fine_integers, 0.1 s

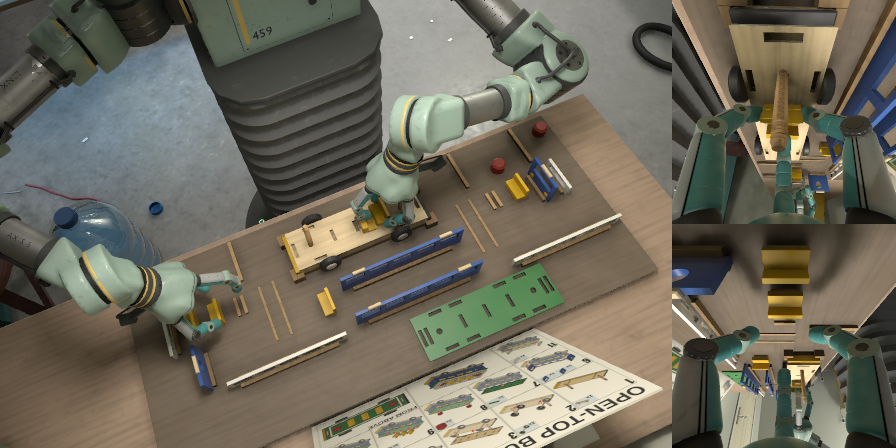R 423 -287 91, 0 43 -90, -87 45 21, 64, tips 0 -40 147, 35 20 146, -35 20 146. L 378 32 76, -1 -31 -95, 86 48 -17, 38, tips 0 29 146, 28 -18 147, -16 -9 143. Base. Camera 781 -132 914, -44 9 -89, 38 92 -9
42281,-28696,9129,-14279,24800,5617,6419,0,-3992,14668,3460,2026,14638,-3476,2033,14650,37821,3219,7630,14725,25809,-4138,3796,0,2914,14625,2821,-1795,14674,-1584,-930,14318,0,0,0

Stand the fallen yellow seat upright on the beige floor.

42299,-28707,9113,-14281,24802,5622,6456,0,-4017,14657,3490,2055,14610,-3484,2029,14652,37836,3047,7379,14732,25802,-4144,2507,0,2414,14525,2321,-996,14474,-1907,-1045,14489,-4,1,-3
